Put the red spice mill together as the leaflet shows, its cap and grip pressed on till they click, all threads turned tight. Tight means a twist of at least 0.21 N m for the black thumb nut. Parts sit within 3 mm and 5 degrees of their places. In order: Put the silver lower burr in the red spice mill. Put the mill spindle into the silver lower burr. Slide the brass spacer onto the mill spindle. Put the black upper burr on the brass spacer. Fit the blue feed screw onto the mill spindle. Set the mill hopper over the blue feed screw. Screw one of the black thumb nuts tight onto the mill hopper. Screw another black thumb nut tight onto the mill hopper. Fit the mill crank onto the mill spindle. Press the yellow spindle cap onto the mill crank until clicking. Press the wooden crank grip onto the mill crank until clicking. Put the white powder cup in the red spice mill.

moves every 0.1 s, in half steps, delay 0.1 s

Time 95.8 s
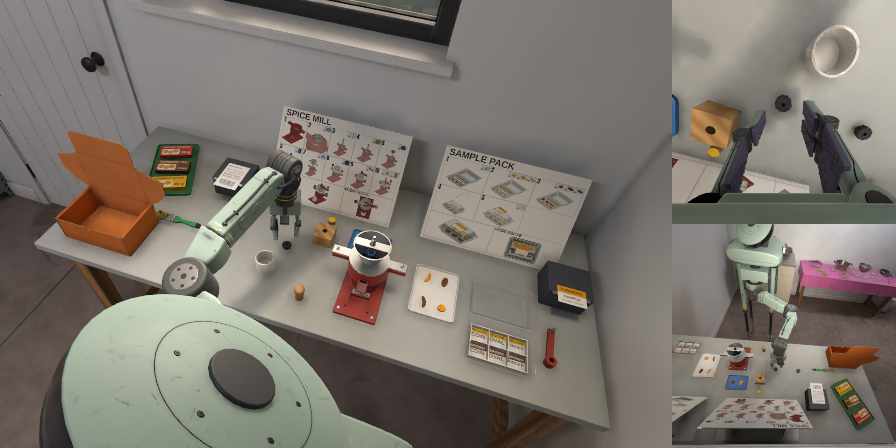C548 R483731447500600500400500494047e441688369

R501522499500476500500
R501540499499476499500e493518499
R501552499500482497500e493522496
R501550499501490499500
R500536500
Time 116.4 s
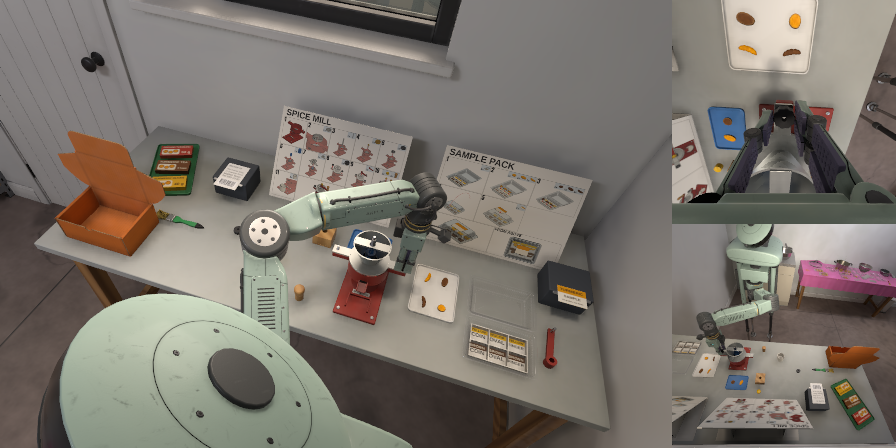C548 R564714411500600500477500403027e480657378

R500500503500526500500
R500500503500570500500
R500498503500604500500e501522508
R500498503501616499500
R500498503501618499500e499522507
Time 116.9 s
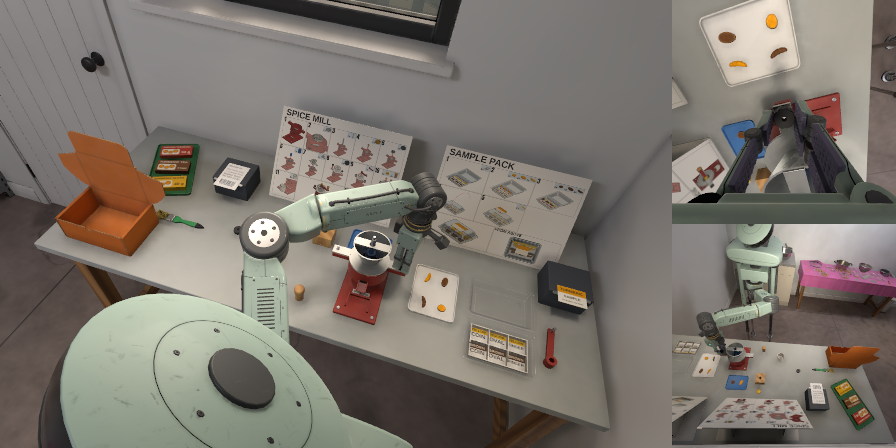C548 R564714411500600500431500427027e480662379

R500498503500618500500
R500498503503616500500e502520507
R500498503503620500500
R500498503501620499500e500518506
R500498503500618500500
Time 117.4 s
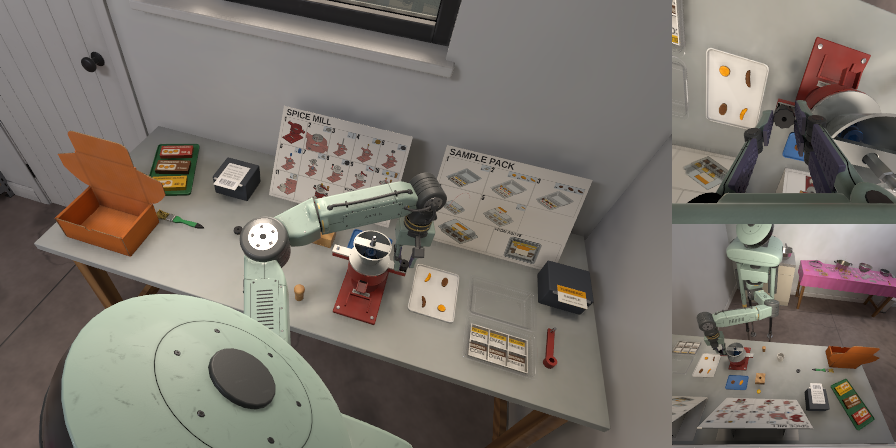C548 R564714411500600500403500523027e480668381

R500498503501618499500e505518507
R500498503501620499500
R500498503501620499500e502514504
R500498503501620499500
R500498503501616499500e499494499
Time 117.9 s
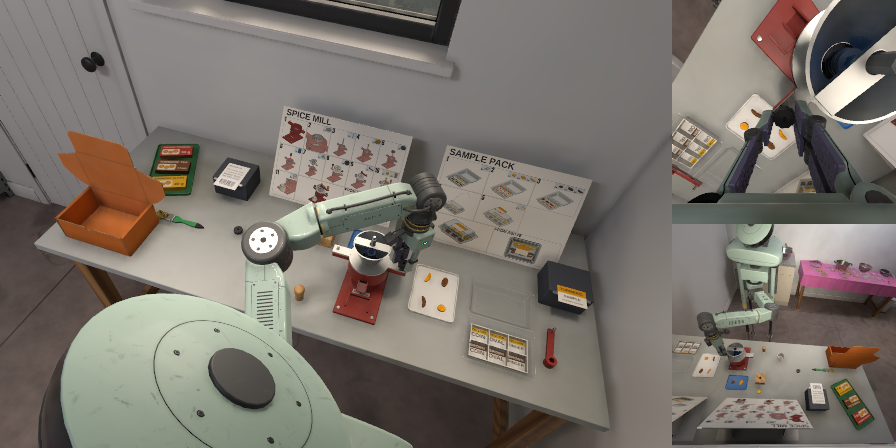C548 R564714411500600500471500596027e481672382

R500498503501618499500e500486497
R500498503503618500500
R502498504503618500500e503510503
R502498504503620500500e501506501
R502498504501616499500e500486497
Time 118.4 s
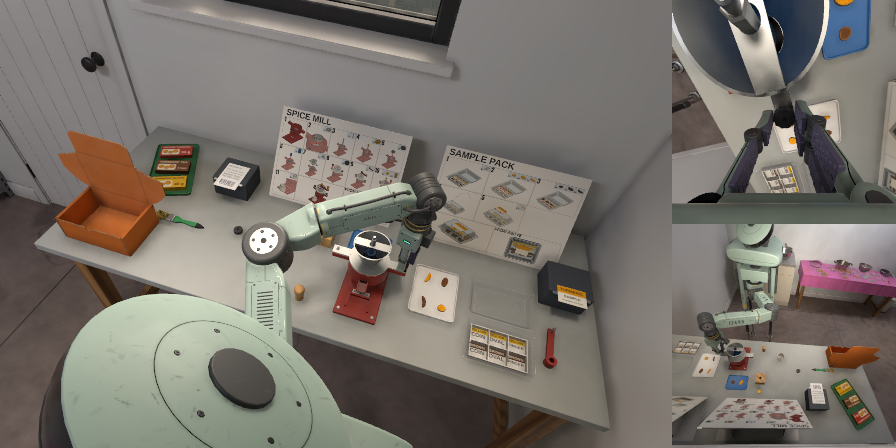C548 R564714411500600499569501572027e481672382

R500498503501618499500e497488497
R500498503501616499500
R500498503501616499500e500514503
R502498504501618499500e497492497
R502498504501620499500e494484495
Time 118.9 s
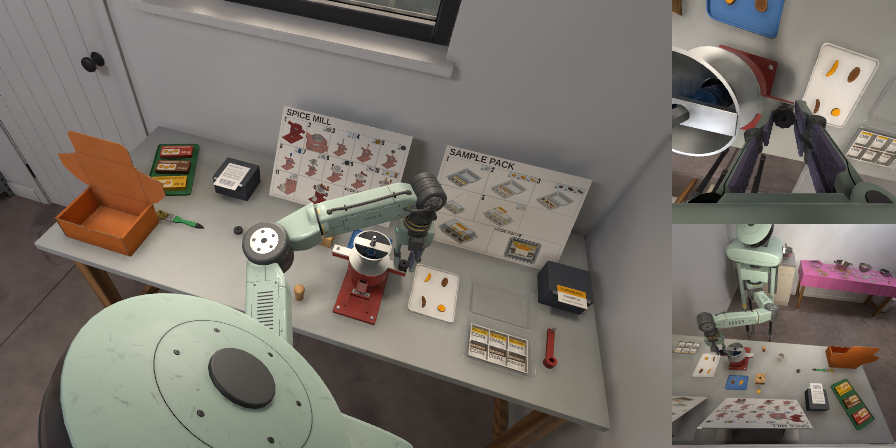C548 R564714411499600499597500477027e481672382

R500498503501618499500
R500498503501592499500e499508501
R500498503501548499500
hold
R500498503501502499500
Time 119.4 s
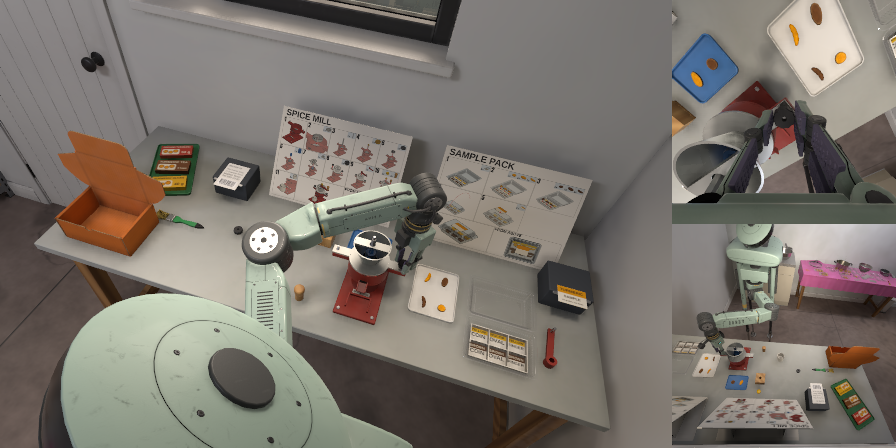C548 R564714411500600500557500418027e481672382

hold
hold
R501498501500500500510
R501498501500500500508
R501498501
